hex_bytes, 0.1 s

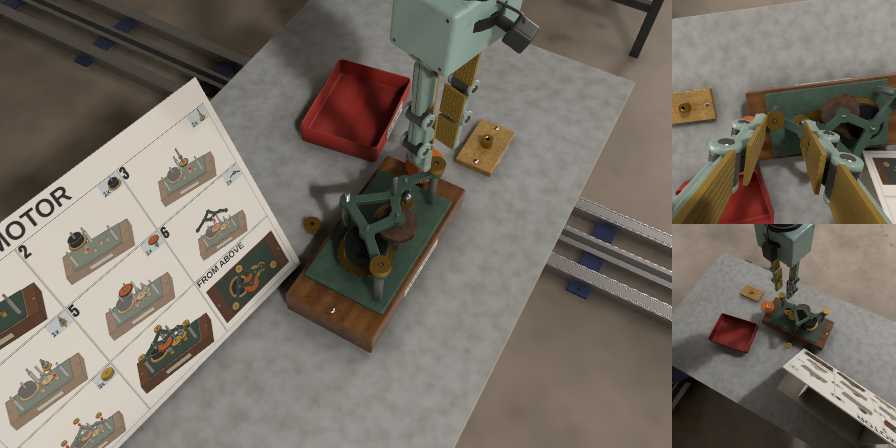R 125 651 595, 0 100 0, -72 0 -70, 42. Camera 834, 0 81 58, 100 0 0

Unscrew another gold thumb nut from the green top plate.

8007D78597F380089FC2F
